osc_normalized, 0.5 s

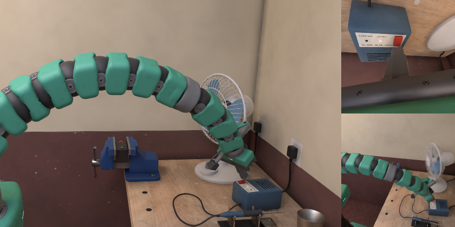R 803 219 980, 47 32 -83, -55 84 1, 0. Camera 349 -849 1465, 18 95 -25, 98 -17 4

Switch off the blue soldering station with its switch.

[0.005, -0.002, -0.101, 0.000, 0.000, 0.000, 0.99]
